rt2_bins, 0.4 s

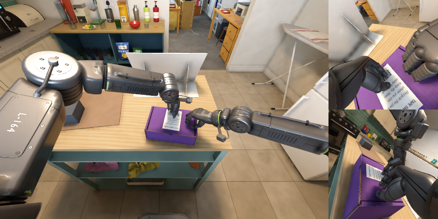R 473 -115 951, 15 33 -93, 59 73 36, 12, tips 13 27 104, 18 52 105, 4 52 105, -11 52 102, -24 54 92. L 534 -52 952, -25 0 -97, -93 28 24, 15, tips 12 -25 105, 17 -52 105, 4 -53 105, -10 -54 102, -23 -56 92. Base. Head 0 47. Camera 132 -1 1414, 68 0 -73, 0 -100 0

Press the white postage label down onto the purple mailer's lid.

0 128 128 128 128 128 128 190 128 128 128 128 128 128 128 128 128 128 128 128 128 128 128 104 124 138 128 128 128 199 128 128 128 128 129 128 128 129 127 128 128 128 128 128 128 128 128 128 128 128
